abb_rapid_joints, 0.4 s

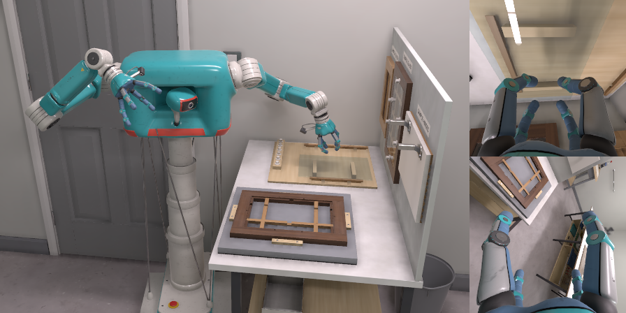R joints 66 42 -24 123 77 -84 87, 430 -62 1246, 41 67 -62, 91 -23 34, 126, tips 0 -73 123, 72 0 123, 0 72 123, -72 0 123. L joints -57 30 50 132 43 -91 13, 13 627 921, -2 34 -94, -80 -57 -19, 45, tips 0 29 123, 30 0 123, 0 -29 123, -30 0 123. Torso joints 512. Base. Camera 1961 221 1769, -91 0 -41, 1 100 -1
T_ROB_R: MoveAbsJ [66.3,42.2,-23.8,122.5,76.6,-83.6,87.2], vmax, fine, tool0;
T_ROB_R: g_MoveTo 126.1;
T_ROB_R: Set_thumb [0.0,-72.6,123.2];
T_ROB_R: Set_index [72.4,0.0,123.3];
T_ROB_R: Set_middle [0.0,72.4,123.3];
T_ROB_R: Set_ring [-72.4,0.0,123.3];
T_ROB_L: MoveAbsJ [-57.1,29.9,50.1,131.9,43.3,-90.8,12.6], vmax, fine, tool0;
T_ROB_L: g_MoveTo 45.4;
T_ROB_L: Set_thumb [0.0,29.4,122.6];
T_ROB_L: Set_index [29.6,0.0,123.1];
T_ROB_L: Set_middle [0.0,-29.4,122.7];
T_ROB_L: Set_ring [-29.8,0.0,123.1];
Set_torso [511.9];
Set_base [0.0,0.0,0.0];

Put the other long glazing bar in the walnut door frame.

T_ROB_R: MoveAbsJ [66.3,42.2,-23.8,122.6,76.5,-83.6,87.3], vmax, fine, tool0;
T_ROB_R: Set_ring [-72.3,0.0,123.3];
T_ROB_L: MoveAbsJ [-55.0,21.6,63.3,120.7,45.4,-94.3,-10.4], vmax, fine, tool0;
T_ROB_L: g_MoveTo 45.5;
T_ROB_L: Set_index [29.7,0.0,123.1];
T_ROB_L: Set_middle [0.0,-29.5,122.7];
T_ROB_L: Set_ring [-29.3,0.0,123.0];
Set_base [0.1,0.0,0.0];
